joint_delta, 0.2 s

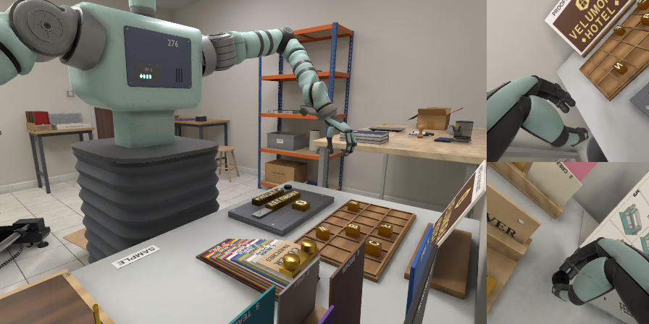R joints 7 54 9 61 77 -55 -2, 415 -648 38, 0 0 -100, 97 -25 0, 17, tips 12 26 104, 18 56 105, 3 55 104. L joints 87 102 -124 121 35 -27 88, 385 424 143, 0 0 -100, -100 0 0, 34, tips 13 -16 105, 20 -63 105, 5 -63 106. Torso joints 318. Base. Camera 714 -420 303, -64 74 -22, 76 65 0

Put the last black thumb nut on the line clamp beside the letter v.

R473550518575528440578485t501511497i500492498m500498499 L500500500500500500500501t500500500i499500500m500500500
